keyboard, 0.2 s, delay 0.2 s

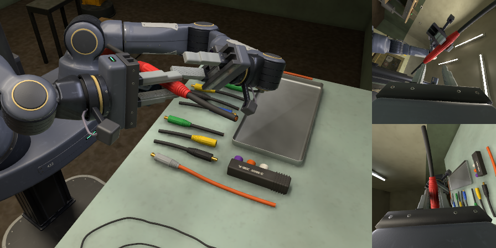R -21 319 460, 85 18 49, -12 98 -15, 21. L -3 329 541, -85 -33 -42, 48 -80 -35, 42. Camera 640, 0 66 75, 100 -1 0

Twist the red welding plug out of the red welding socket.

R> a2 f1 s4 i5 e1 l5 x21 L> a1 s1 k13 q7 l6
